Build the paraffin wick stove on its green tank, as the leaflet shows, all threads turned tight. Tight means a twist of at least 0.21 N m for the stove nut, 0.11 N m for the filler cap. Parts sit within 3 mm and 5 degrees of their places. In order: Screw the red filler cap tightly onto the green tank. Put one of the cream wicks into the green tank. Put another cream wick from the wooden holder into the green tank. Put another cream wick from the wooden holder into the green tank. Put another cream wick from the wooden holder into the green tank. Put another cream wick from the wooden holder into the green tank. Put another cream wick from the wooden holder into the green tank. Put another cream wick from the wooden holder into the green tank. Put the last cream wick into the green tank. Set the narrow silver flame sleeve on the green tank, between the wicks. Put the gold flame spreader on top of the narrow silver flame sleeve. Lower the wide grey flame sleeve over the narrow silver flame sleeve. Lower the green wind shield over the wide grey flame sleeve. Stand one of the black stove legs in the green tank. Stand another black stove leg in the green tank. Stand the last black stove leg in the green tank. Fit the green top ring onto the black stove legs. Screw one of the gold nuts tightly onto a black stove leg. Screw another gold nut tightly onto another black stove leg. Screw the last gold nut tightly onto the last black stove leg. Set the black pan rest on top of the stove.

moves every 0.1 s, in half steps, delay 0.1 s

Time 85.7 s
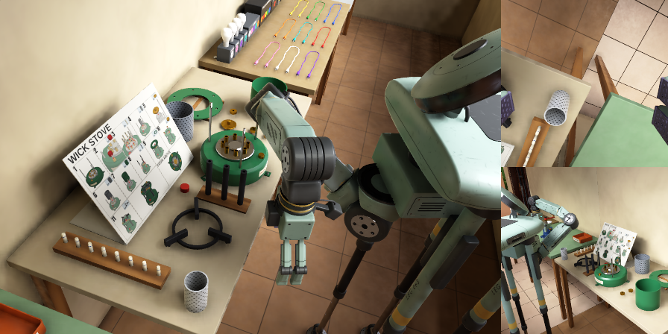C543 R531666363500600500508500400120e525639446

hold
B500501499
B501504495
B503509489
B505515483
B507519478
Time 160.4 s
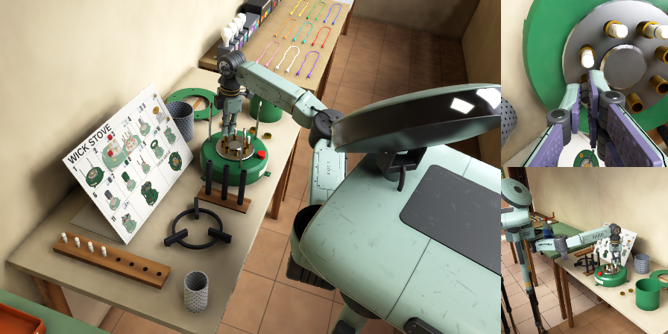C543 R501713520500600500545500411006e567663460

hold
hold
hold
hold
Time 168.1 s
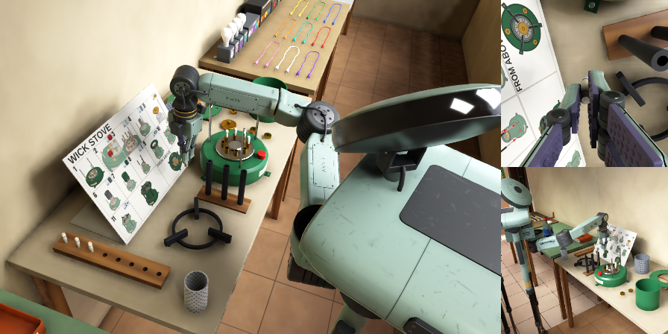C543 R473705477500600499584500446006e559657459

R578492577
R585492574
R585492567
R590494563
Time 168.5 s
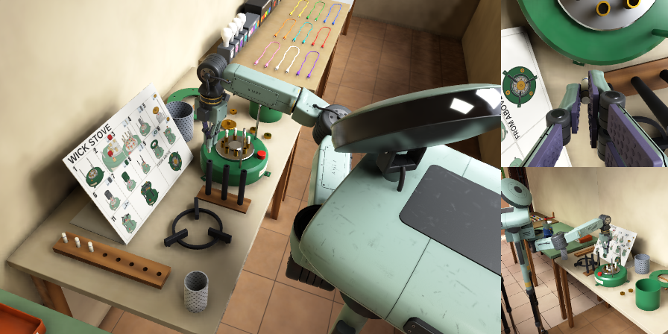C543 R490703493500600499584500446006e570658458

R597496557
R598500545e561512485
R593506533
R566518520
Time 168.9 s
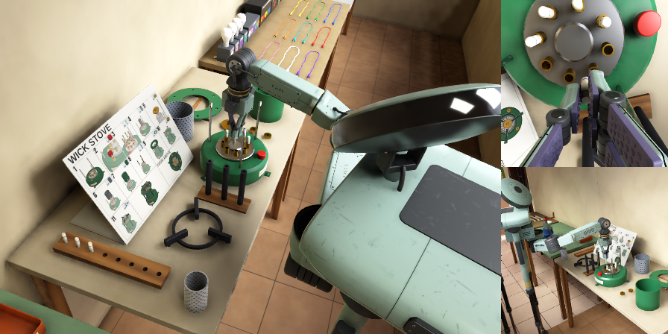C543 R509703504500600500584500446006e581659455

R538526509
R513520502
R504508500
hold
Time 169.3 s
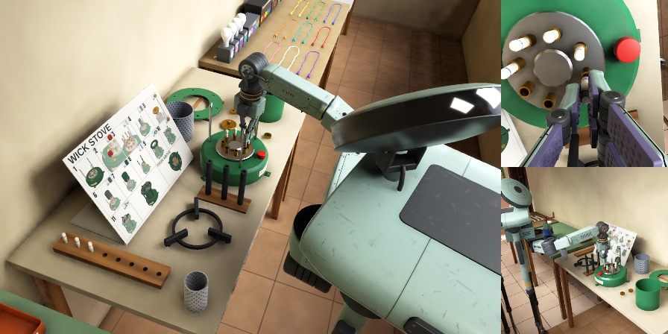C543 R516706506500600500584500446006e588662453

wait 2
R498502499
R500506500
R500510500
R500512500
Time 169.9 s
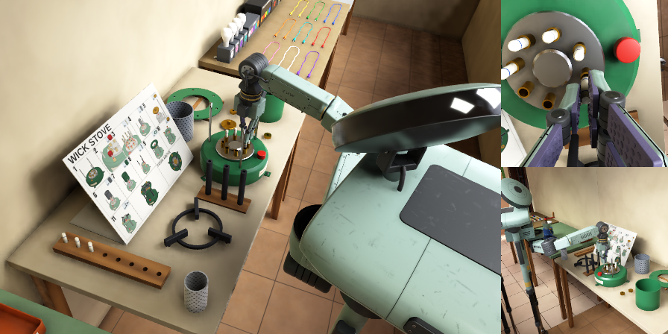C543 R516707506500600500584500446006e588662453

R501512498
R501512498
R500512500
R499512502
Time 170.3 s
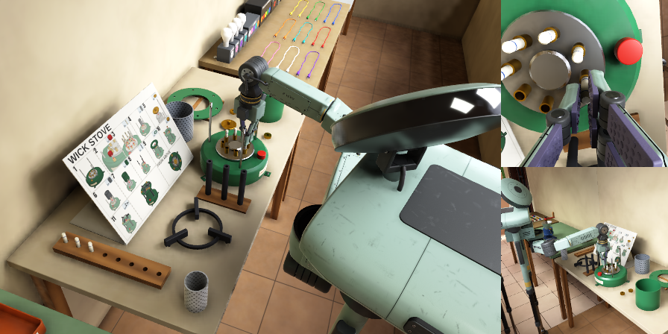C543 R517709505500600500584500446006e589663453

R500512500
R500512500
R500512500
R500510500
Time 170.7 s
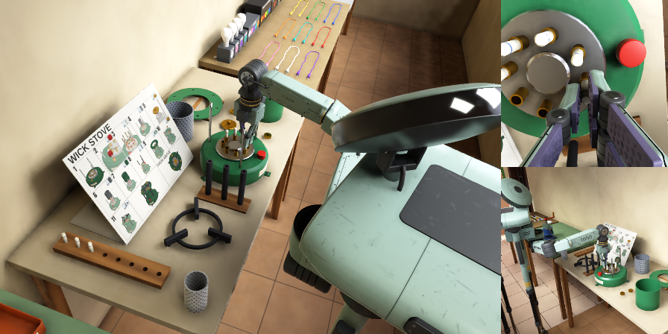C543 R517712505500600500584500446006e589664454

R500508500
hold
hold
R500502500500500500511
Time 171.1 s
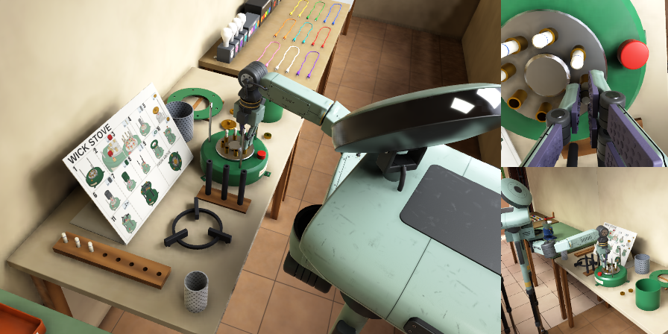C543 R517713505500600500584500446006e589665454

hold
hold
hold
R500500500
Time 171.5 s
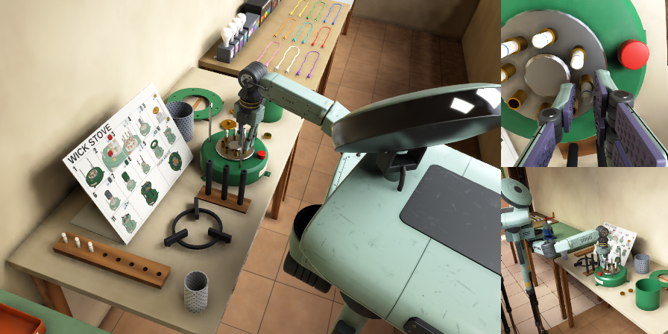C543 R517714505500600500584500446017e589665454

hold
hold
hold
hold
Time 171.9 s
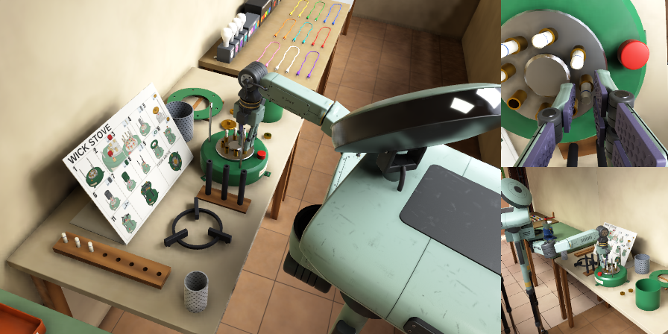C543 R517713505500600500584500446017e589665454

hold
R500482500
R494464499500500500504
R471446495
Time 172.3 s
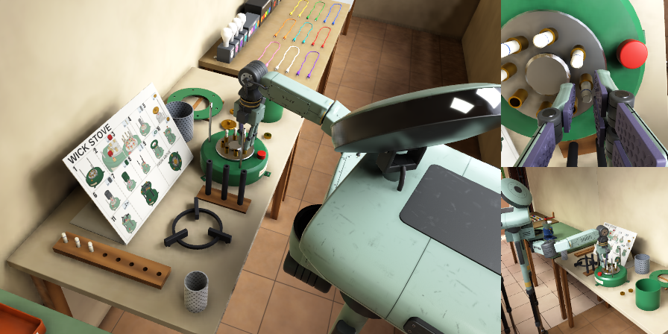C543 R517711505500600500584500446017e589665454

R441444489
R414460477
R400482463
R395494450
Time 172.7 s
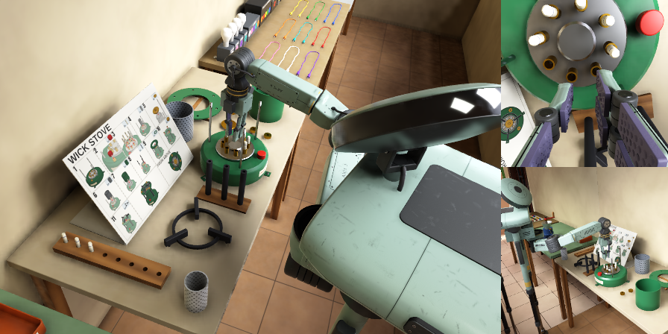C543 R503702502500600500584500446021e580659455

R395494441
R400494435
R406494428
R408494423e440494505
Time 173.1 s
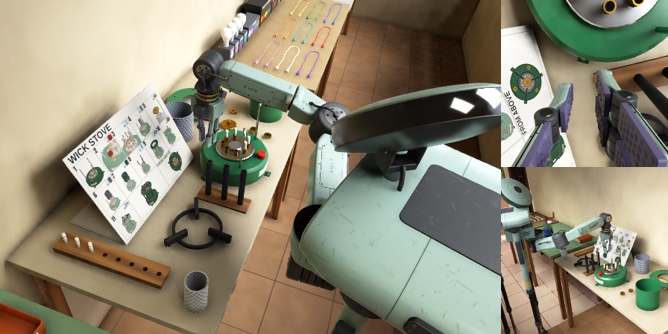C543 R483701490501600500584500446021e567657458

R412494420e438496504
R416494420
R417494418
R420494413
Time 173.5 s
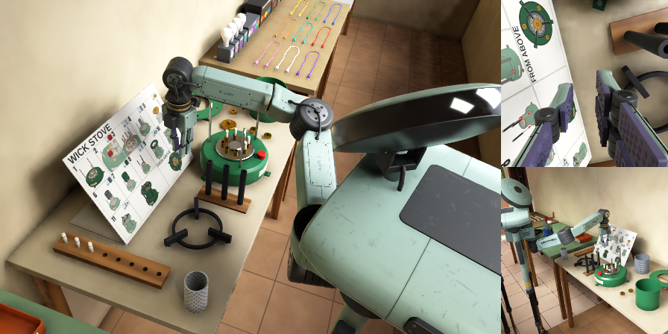C543 R465700474500600500584500446021e554655459

R420494411
R422494412
R423494410
R424494408
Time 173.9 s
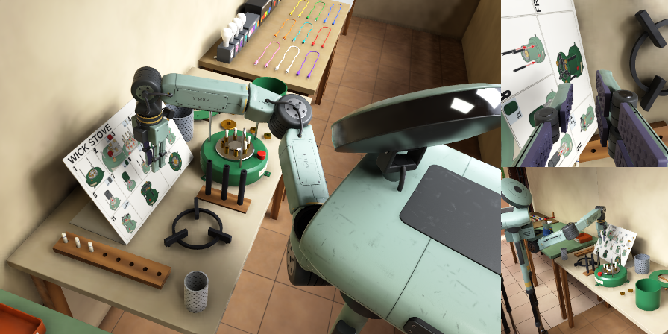C543 R449698456500600500584500446021e539652456

R425494407
R428494406e422498474
R428496404
R430500405
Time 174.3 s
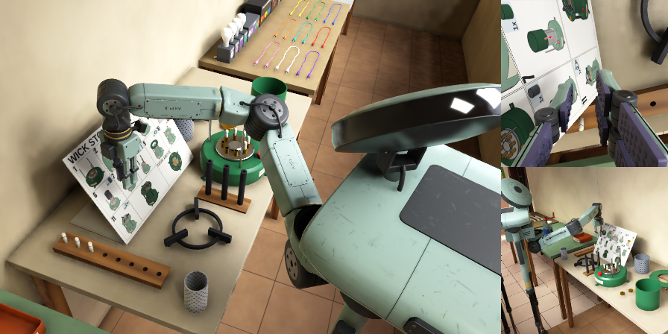C543 R433697436501600500584500446021e523650451

R432508410
R441538419
R451570430
R464592450
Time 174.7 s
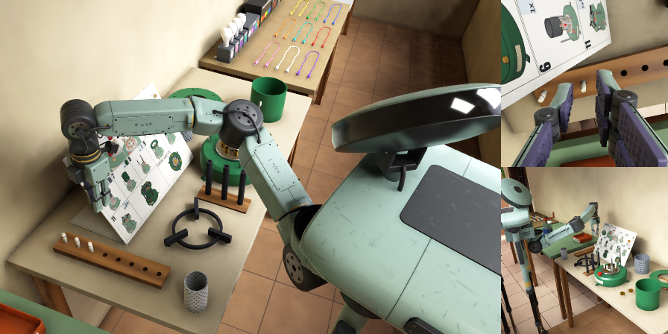C543 R420702418501600500584499446021e508651444

R471594459
R481576471
R489550481
R494524493
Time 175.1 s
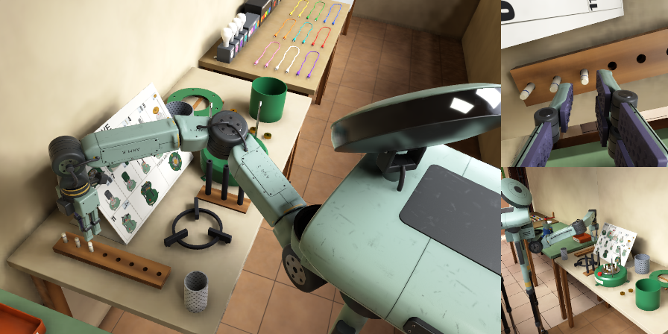C543 R415720410501600500584500446021e499659442

hold
R500500500
hold
R500502500
R500510500
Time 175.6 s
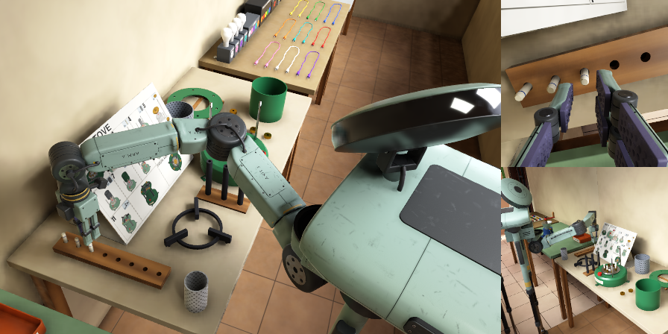C543 R415721410500600500584500446021e499660442

R500524500
R499540502
R499548502
R500540500
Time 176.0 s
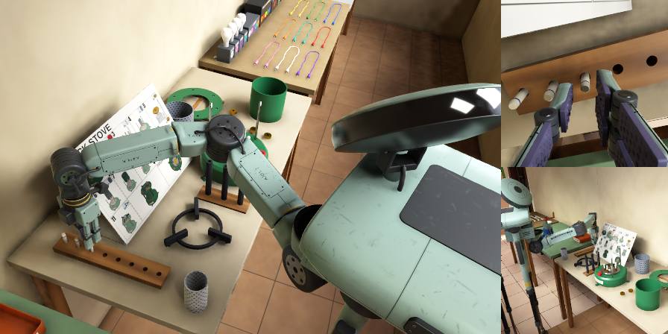C543 R414727410500600500584500446021e499662442

R500524500
R500512500
hold
hold
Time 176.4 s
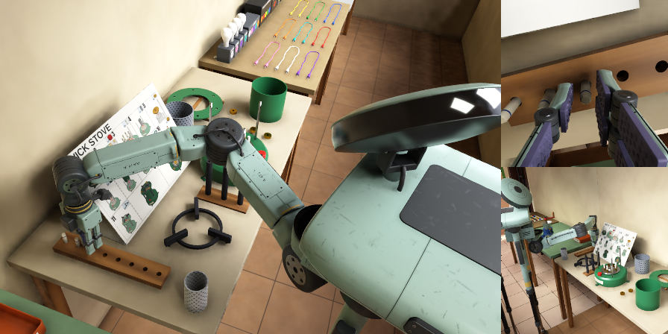C543 R414732410500600500584500446021e498665443

R500498500500500500478
hold
hold
hold
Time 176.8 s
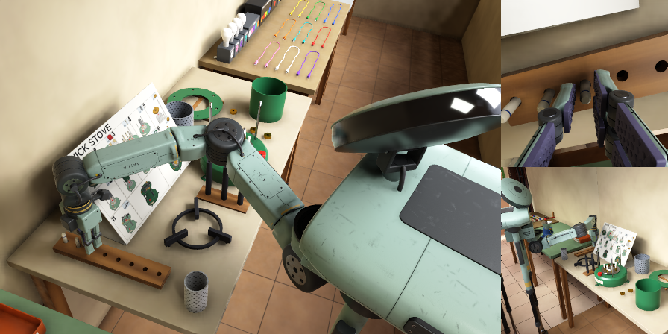C543 R414731410500600500584500446013e498665443

hold
hold
hold
hold
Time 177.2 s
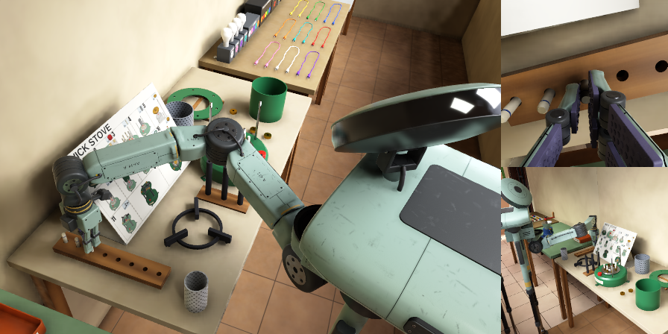C543 R414731410500600500584500446007e498665443

hold
hold
R500488500
R502472501
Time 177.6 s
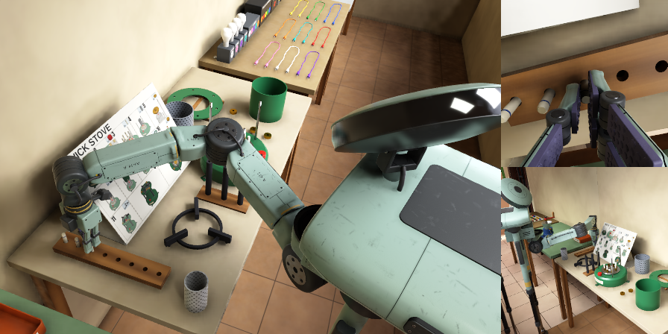C543 R414731410500600500584500446006e498665443

R509446504500502500500
R522426510500506500500e523470507
R544418523500512500500
R564424537500516500500
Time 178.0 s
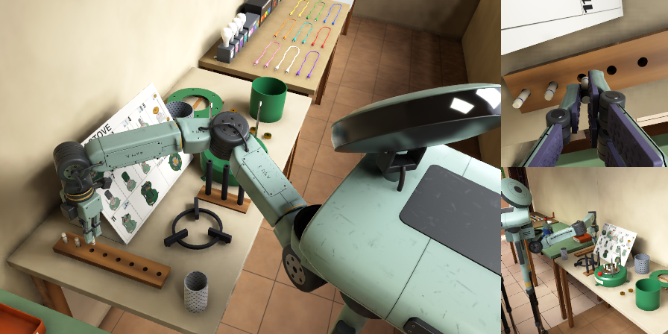C543 R417720411500600500582500443006e501660443

R582438552500518500500
R590454563499518497500
R589468569499518497500
R587472573499516497500
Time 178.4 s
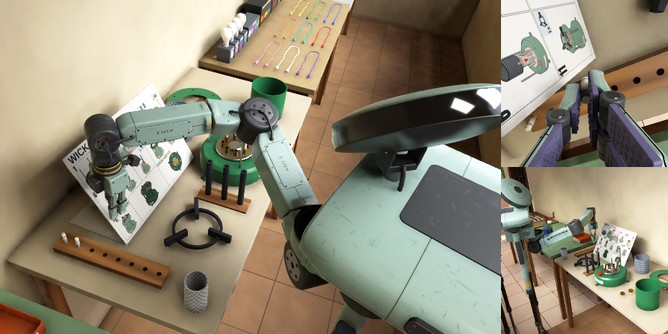C543 R434708422499600500575501434006e517652450

R586472576501516498500
R584472575499514497500
R584472580498512499500e592498515
R581474581500512500500e588502511
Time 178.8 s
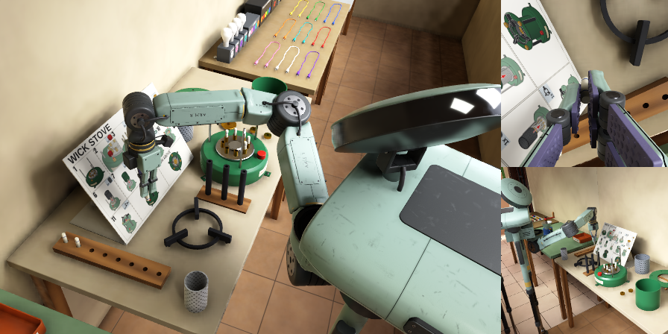C543 R451702438500600500567500426006e538648454

R580472583501512498500
R578472582501512498500
R578472582501512498500
R579472584500510500500
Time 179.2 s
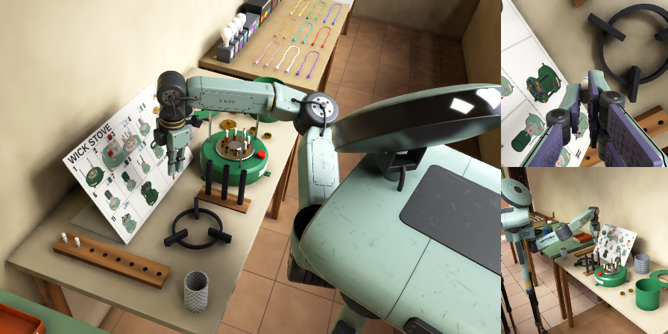C543 R470695457500600500560500420006e559648455

R576472583500510500500
R575474584501510498500e554506493
R577480585501510498500
R580486589501510498500
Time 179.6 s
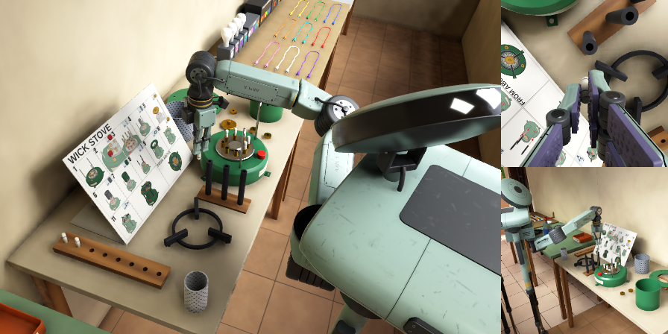C543 R483690472500600500555500416006e569648454

R576492587500510500500
R575496589501508498500
R573510588501508498500
R568528581501508498500
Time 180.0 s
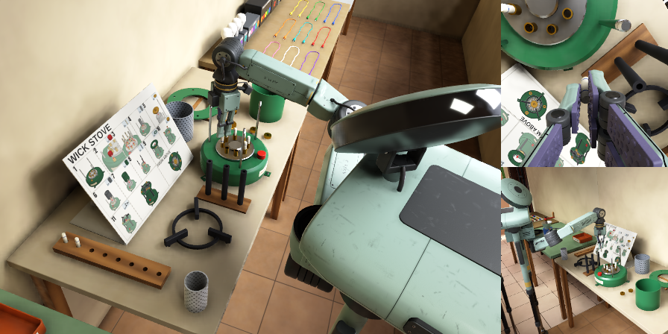C543 R499689490500600499550500413006e578650453

R554558563502506501500
R537580544502504501500
R518574522
R506554507
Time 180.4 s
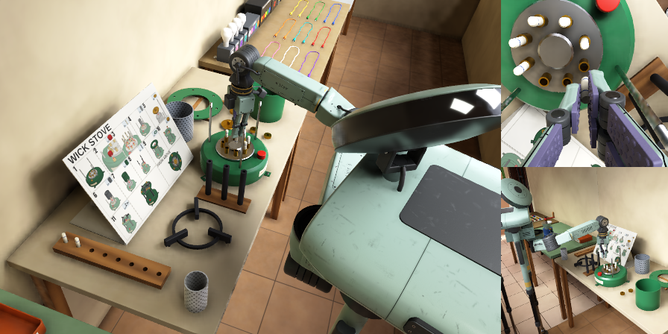C543 R509701502500600500546500411006e583656453

R500528500
hold
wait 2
R500500500
R500504500
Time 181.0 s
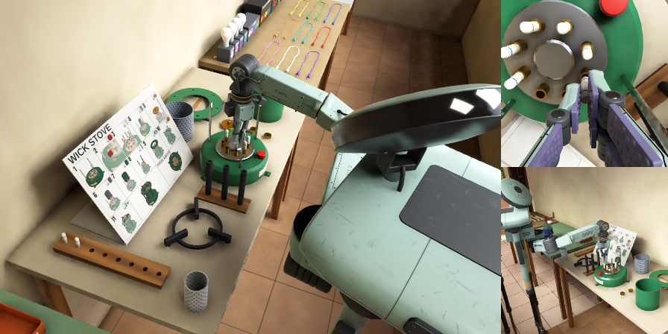C543 R509706502500600500546500411006e585659454

R500508500
R498510499
R500512500
R500512500e500512504
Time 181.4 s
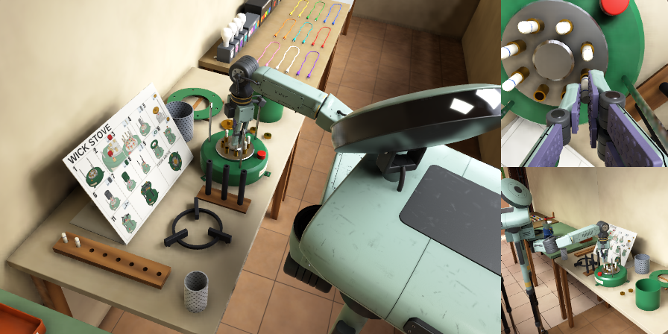C543 R509708502500600500546500411006e585660454

R500512500
R498512499
R500512500
R500512500
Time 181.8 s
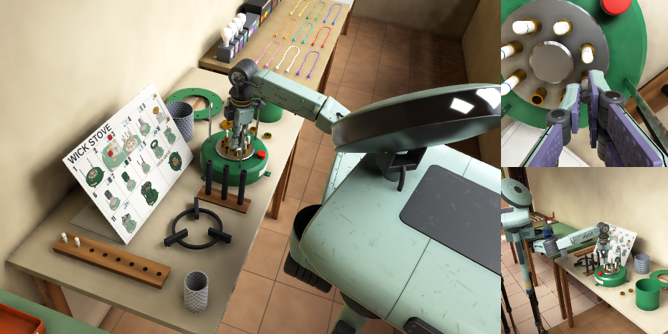C543 R509710502500600500546500411006e585662454

R500512500
R500512500
R500508500
R500504500
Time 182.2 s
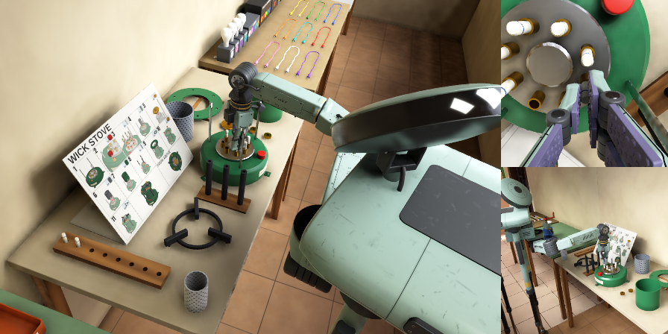C543 R509713502500600500546500411006e586663455

hold
hold
R500500500500500500511
hold
hold
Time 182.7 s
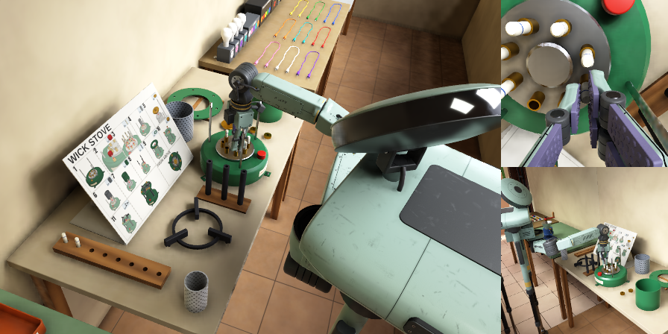C543 R509713502500600500546500411009e586663455

hold
hold
hold
hold
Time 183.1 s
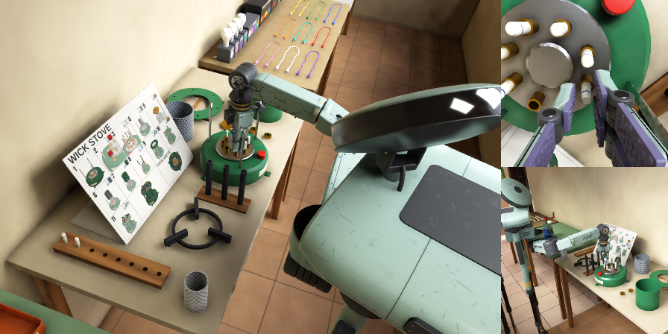C543 R509713502500600500546500411017e586663455

hold
hold
hold
R500484500
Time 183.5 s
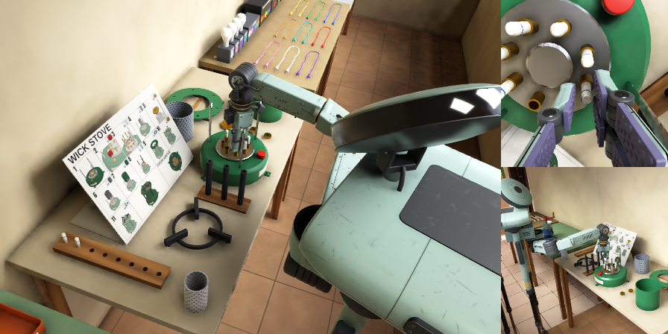C543 R509713502500600500546500411017e586663455

R500464500
R500430500
R498406499500500500505
R485398489500494500500
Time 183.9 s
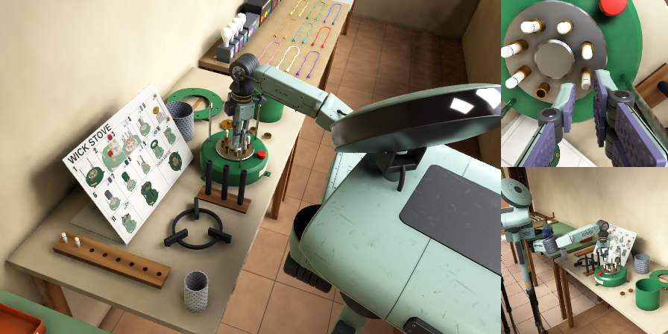C543 R509703502499600500546500411017e585660454

R472408475500486500500
R445442454501474498500
R425478435499466497500
R412500425498460499500
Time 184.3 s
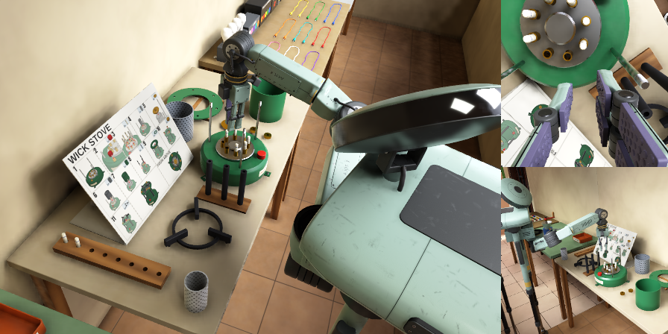C543 R502688495500600500557500418022e579651453

R409504421500458500500e450506516
R411502422500458500500
R412502425500458500500
R411504427499458502500
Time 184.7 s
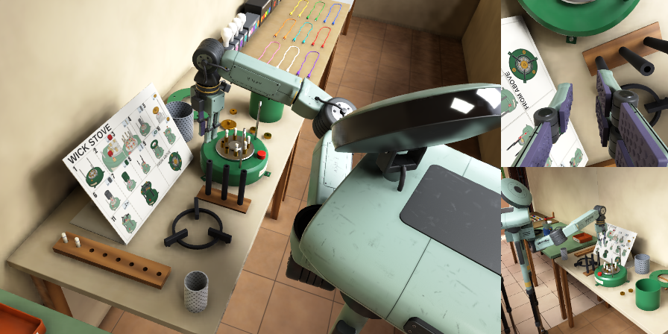C543 R483688480501600500578500438022e568651455

R412504425499458502500
R412502425499460502500
R412502425500460500500
R412502425500458500500
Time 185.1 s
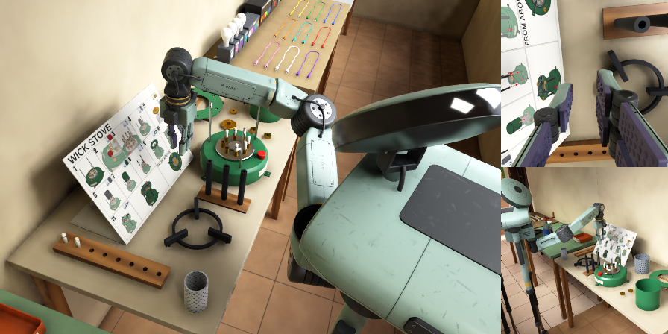C543 R465688464500600500593500463022e554650457

R410502424500458500500
R412502425499458502500
R412500425499460502500e408510485
R410502424499458502500
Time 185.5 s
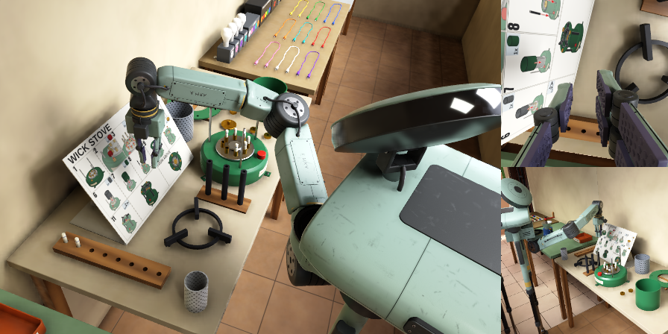C543 R445689447500600500600500496022e531651454

R412502425500460500500
R410502424500458500500
R414502426499460502500
R414502426499460502500
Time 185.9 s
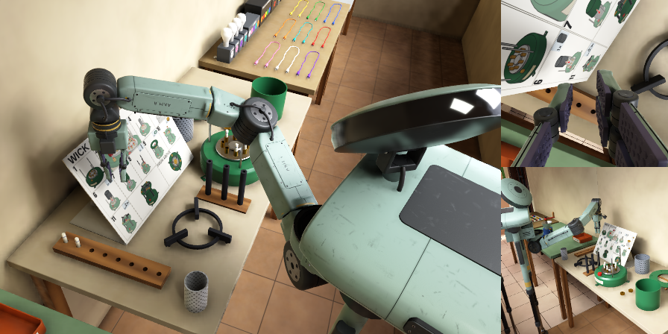C543 R429689433501600500598499521022e516652449

R413506427501460503500
R415518428501460503500
R423538434501464503500
R443570453500474500500
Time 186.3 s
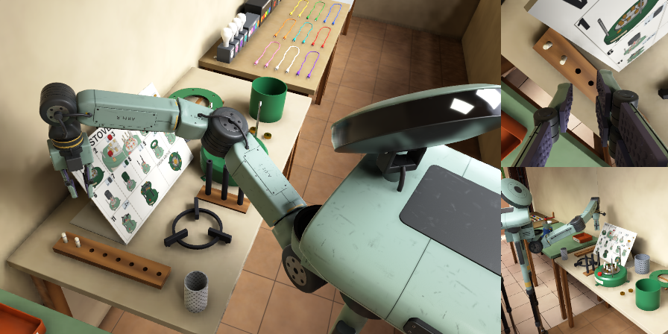C543 R411692418500600500588500548022e498654438

R466596473500486500500
R486610491499494502500
R496608498
R500582500
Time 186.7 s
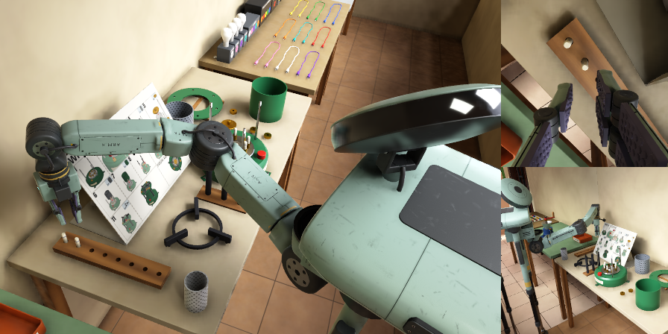C543 R405711413501600500583500556022e491662435

R500552500
R500526500
hold
hold
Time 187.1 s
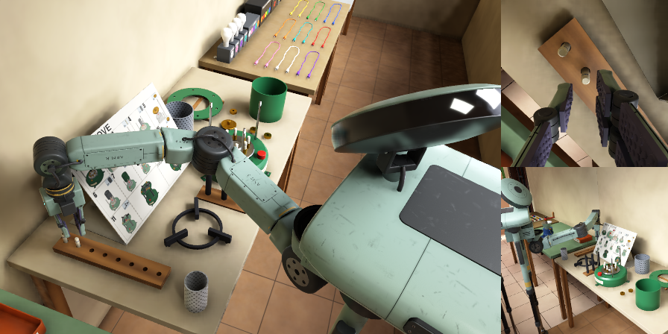C543 R405721413500600500583500556022e491668438

hold
R500510500
R500524500
R500540500
R500548500
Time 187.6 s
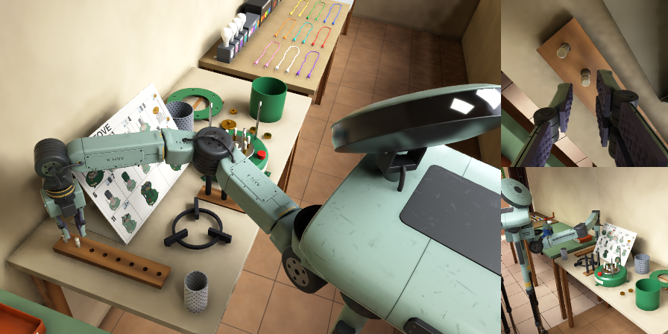C543 R405723413500600500583500556022e491669438

R499542502
R499526502
R500510500
hold
